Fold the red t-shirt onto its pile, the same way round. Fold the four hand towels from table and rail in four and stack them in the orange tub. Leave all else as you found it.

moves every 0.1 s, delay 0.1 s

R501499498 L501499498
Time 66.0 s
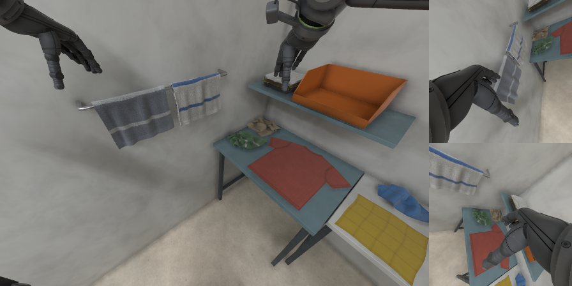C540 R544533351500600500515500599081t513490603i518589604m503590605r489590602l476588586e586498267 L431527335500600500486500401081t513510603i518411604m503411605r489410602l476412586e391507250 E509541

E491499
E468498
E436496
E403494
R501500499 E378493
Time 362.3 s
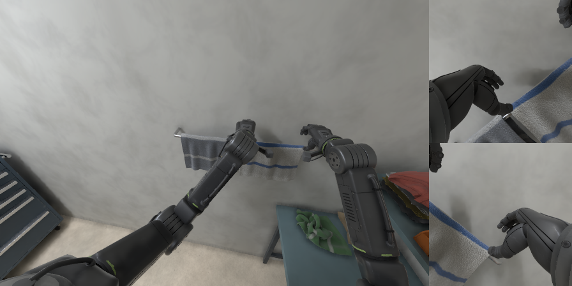C534 R583579368506578563508437577043t513511604i518567605m503567605r489568603l477569592e586604264 L534579377517577562480564426044t513489604i518432605m503432605r490432602l477430592e471609304 E520534

R502502505494501501500e505488507 L497505503
R502503505494501501500e504489507 L498504503498499501500
R502503504495501501500e502490507 L498505503
R502504504495501500500e501491507 L498504503498499500500
R501504504495501500500 L498505503
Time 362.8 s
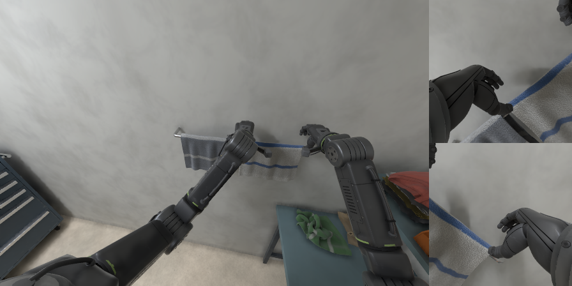C534 R584580370506582557509443581043t513511604i518567605m503567605r489568603l477569592e588601265 L534581378516578560480562424044t513489604i518432605m503432605r490432602l477430592e471608304 E520534

R501504504495501500500 L498505502498499500500
R501504504495501501500 L498505503
R501505504494502501500 L498506503499499501500
R501504504494501501500 L499506503499499501500
R500504504494501500500 L499506503498499501500
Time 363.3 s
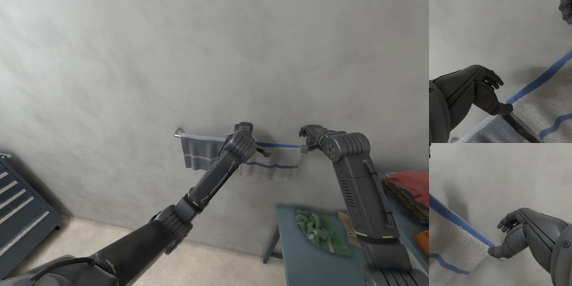C534 R585583372506586550511450586043t513511604i518567605m503567605r489568603l477569592e587598268 L533584380515580558481560422044t513489604i518432605m503432605r490432602l477430592e471608304 E520534

R500505504495501500500 L499505503
R500505503495501500500 L499505503498499500500
R500505503495501500500e501491506 L499505503
R500505503495501501500e502490506 L500506503499499500500
R501506502495501501500e502490505 L500506503499499501500
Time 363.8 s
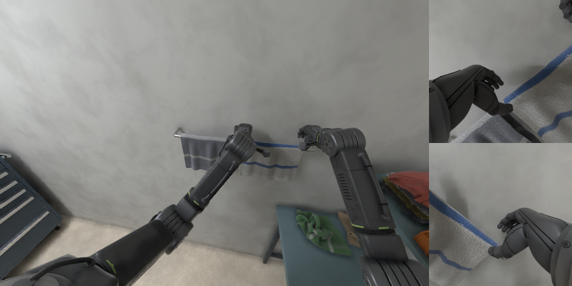C534 R585585374506590544512456589043t513511604i518567605m503567605r489568603l477569592e587596270 L533586381513581557481558421044t513489604i518432605m503432605r490432602l477430592e472608304 E520534

R501505502496501501500e501492504 L500506503
R500506502496500500500e501492504 L500505502499499500500
R499506502496500500500e501493504 L500506502499500500500
R499506502496500500500e501493504 L500506503499500500500
R500506501e502493504 L500506503499500500500
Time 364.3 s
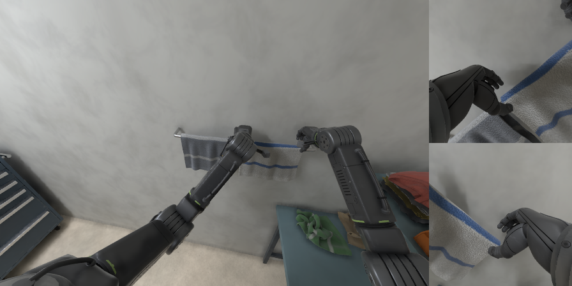C534 R586588375506592538513462592043t513511604i518567605m503567605r489568603l477569592e588592272 L534589383512582556482557420044t513489604i518432605m503432605r490432602l477430592e472608304 E520534

R500506501497500501500e502493503 L500505503499500500500
R500506501497500501500e502493503 L500505503499500500500
R499506501497500501500e502492503 L500505503
R499506501497500500500e502492503 L500505503499500500500
R500506501497500500500 L500505503
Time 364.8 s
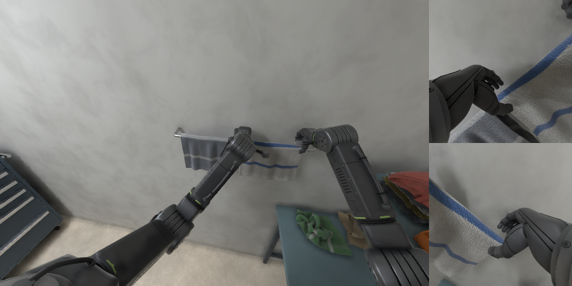C534 R586590376505594534514466593043t513511604i518567605m503567605r489568603l477569592e589590272 L534591385512583554482556419044t513489604i518432605m503432605r490432602l477430592e472608304 E520534

R500507501497500500500 L500506503499500500500
R500507501497500501500 L500506503
L500505502
R499502499498500500500
hold
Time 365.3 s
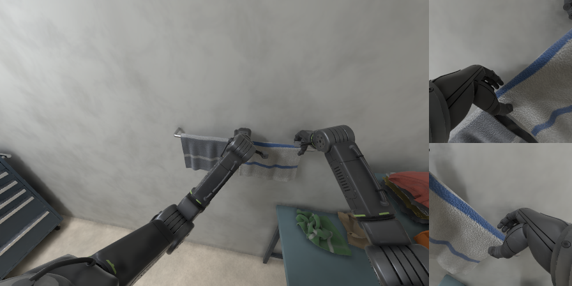C534 R586594377504595530514470594043t513511604i518567605m503567605r489568603l477569592e589589273 L534594386512584554482555418044t513489604i518432605m503432605r490432602l477430592e472608303 E520534

hold
hold
Rt500503500i500498500m500497500r500497500l500498500 Lt500497500i500503500m500503500r500503500l500503500
Rt500505500m500499500 Lt500496500i500502500m500501500r500506500l500506500
Rt500502500m500498500 Lt500491499i500504500m500502500
Rt500504500i500498500m500499500l500499500 Lt500498500i500501500r500503500l500503500
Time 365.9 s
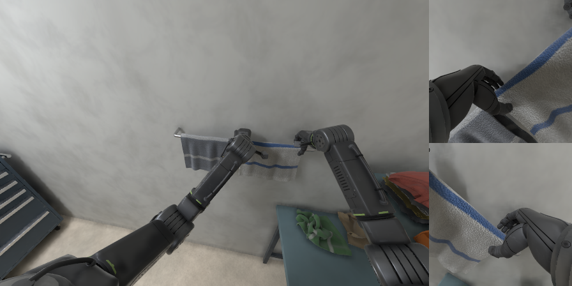C534 R586594377505596529514471595039t513514605i518566605m503566605r489566603l477568592e589589273 L534594386512584554482555418040t513486604i518434605m503434605r490436602l477434592e472608303 E520534

Rt500509499i500495500m500497500r500497500l500496500 Lt500495500i500504500m500502500r500504500l500503500
Rt500501500i499500500m500499500 Lt500500501m500502500r500501500l501500500
Rt500504499i500497500m500498500r500494500l500494500 Lt500498500i500501500m500501500r499503500l500503500
Rt500497500i500499500m500498500r500499500l500499500 Lt500493499i500504500m500502500r499503500l500503500
Rt500501500i500497500m500497500r500497500l500498500 Lt500498500i500503500m500503500r500501500l500502500
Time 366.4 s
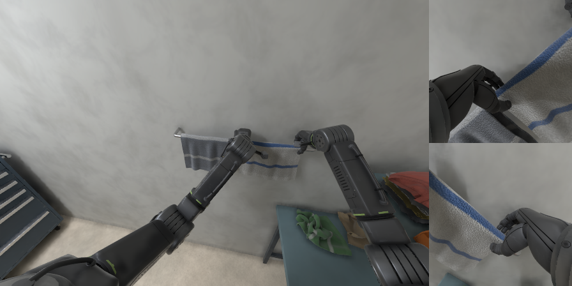C534 R586594377505596529514471595031t513519604i518563605m503563605r489561603l477562592e589589273 L534594386512584554482555418033t513482605i518438605m503436605r490440602l477438592e472608303 E520534

Rt500501500i500499500m500499500r500497500l500497500 Lm500504500
Rt500507499i500497500m500499500 Lt500498500m500501500r500502500l500503500
Rt500501500i500499500 Lt500501500m500502500r500499500l500499500
Rt500505500i500497500m500498500r500497500l500497500 Ll500499500
Rt500498501i500499500r500502500l500502500 Lr500499500
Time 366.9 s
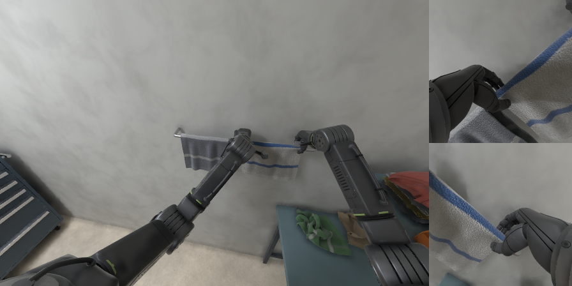C534 R586594377505596529514471595027t513521604i518559605m503561605r489558603l477559592e589589273 L534594386512584554482555418027t513480605i518441605m504440605r489441602l477440592e472608303 E520534

Rt500503500i500498500r500498500l500498500 Lt500498500i500502500m500502500r500502500l500502500
Rt500501500m500498500r500500499l500501500 Lt500496499i500501500m499500500r500505500l500505500
Rt500504499m500499500r500496500l500496500 Lt501492498i500504499m500501500r500505500
Rt501508498i500497499m500498499 Lt500499500i500501500m500499500r500502500l500502500
Rt501514497i500494499m500497499r500497500 Lt500495499i500503500m500501500r500503500l500502500
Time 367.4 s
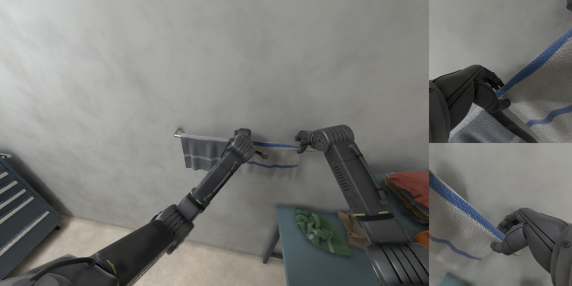C534 R586594377505596529514471595023t513522604i518557605m503559605r489556602l476557592e589589273 L534594386512584554482555418023t513478604i518443605m503441605r490445602l477443592e472608303 E520534

Rt501513497 Lt501490498i500504499m500502499r500502500
Rl500499500 Lt501487496i500506498m500504499l500502500
R499499500t501513497i500495499m500498500r500498500l500498500 Lt501487497r500501500
Rm500498500 Li500505499r500501500l501502500
Rt501513496m500498500r500497500l501498500
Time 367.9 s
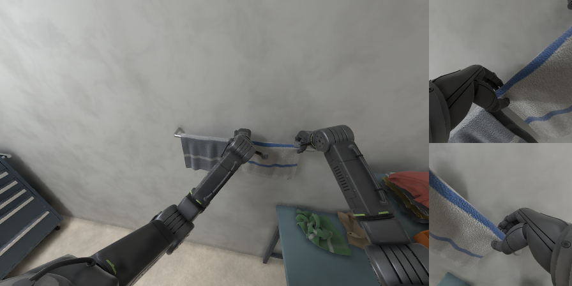C534 R586594377505596529514471595018t513524604i518554605m503555604r489554603l476554592e589589274 L534594387512584554482555418019t513476604i518445604m503444604r490447602l476445592e472608304 E520534

Rt501514496i499494499m500498500l501498500 Lm500502500r500501500
Rr500497499 Lt501487497i500506499r500501500l500501500
Rm500498500
Rt501515496i500494498m500497499r500497499l500499500 Lt501487496m500502500r500502500l500501500
Ri500493498r500496499 Lt501486496i499507498l500502500
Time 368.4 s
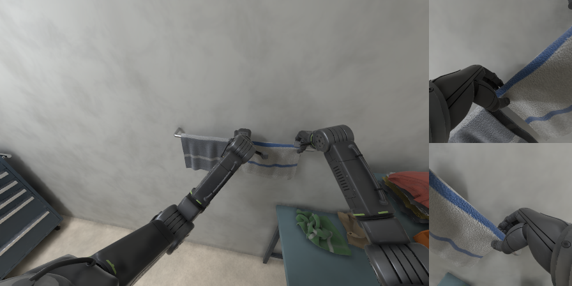C534 R586594377505596529514471595017t513524605i517554605m503554605r489553603l477552592e589589274 L534594387512584554482555418018t513476604i518446605m503445604r490449602l477447592e472608304 E520534

Lm500503500r500502500
hold
Rl500499500 Li500507498
Lt501485496r500502499
hold
Ll500501500
Li499508498
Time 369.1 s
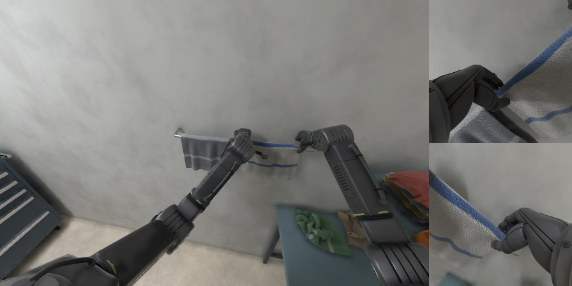C534 R586594377505596529514471595017t513524605i517553605m503554605r489552603l477551592e589589274 L534594387512584554482555418018t513476605i518446605m503446605r489450602l477449592e472608304 E520534

Rt501516495 Lm500503499
Rt501517495i500493498 Lt501484495
Rm500497499 L499498499t502483495i500508498
R500498499
R500497499 L499497499
L499497498
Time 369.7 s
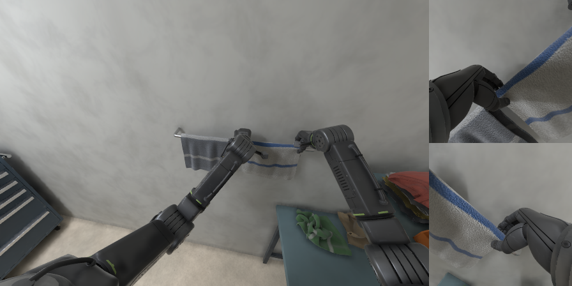C534 R586594377505596529514471595017t513524605i517553605m503553604r489552603l477551592e589589274 L534594386512584553482555418017t513476605i517447605m503447605r489450602l477450592e472608304 E520534

R499496499 L499496498m500503499
R499496498 L499496498500500500500t501482495i500509498l500501500
R499495498t501518494i500493498 L499496497
L499495497m501504499
R499495497 Lt502480494i499509497l500501500
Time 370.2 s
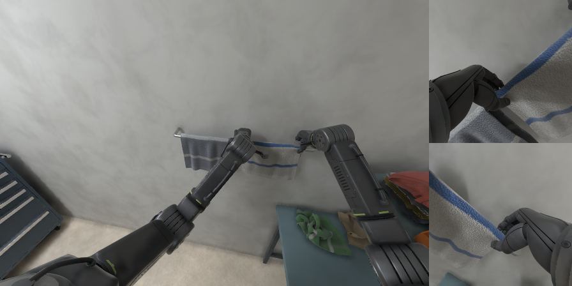C534 R586594376505596528514471595017t513523605i518553605m503553604r489552602l477551592e588588273 L534594386512584553482555418017t513477605i518447606m503447605r489450602l477451592e472608303 E520534

R499494497r501497500 L499495496
Li499509497m500504499l500501500
R499493497 L498495495
L498494495
R499493497
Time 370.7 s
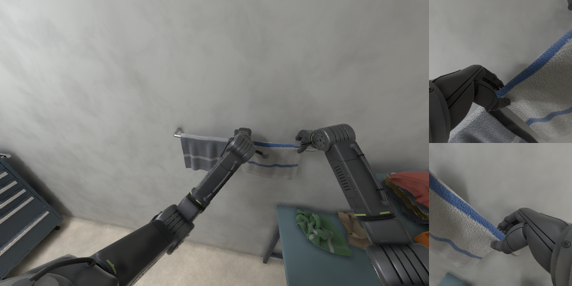C534 R586593376505596528514471595017t513523605i518552605m503553604r489551603l477551592e589588272 L534593385512584553482555418017t513477605i517448606m504448605r489451602l477452592e472608303 E520534

R499493497 L498494496
Li500510497m500505498
R499494497 L499495496
hold
R500500500 L499500500
